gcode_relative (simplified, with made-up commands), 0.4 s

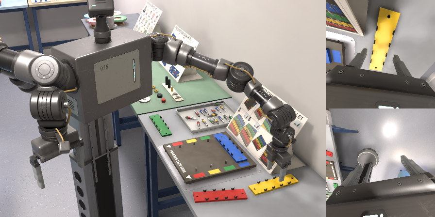R 451 -445 463, 0 0 -100, 0 -100 0, 110. L 624 423 70, 0 0 -100, 92 -39 0, 74. Base. Camera 1224 -798 1107, -63 60 -49, 69 72 -1

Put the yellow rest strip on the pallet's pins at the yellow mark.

T2 G91 G1 X-0.1 Y1.8 Z-21.5
